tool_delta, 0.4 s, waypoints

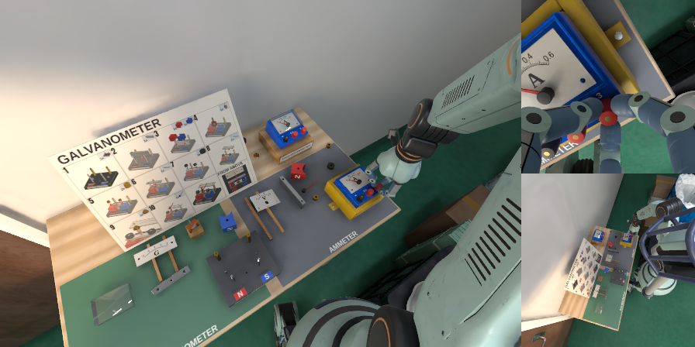R 332 591 328, 0 100 0, 83 0 -56, 10, tips 0 -13 146, 13 4 146, -9 8 145. Base. Camera 677, 0 85 53, 100 0 0

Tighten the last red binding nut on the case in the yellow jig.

R500501500500500511490t500516492i477494487m514486490
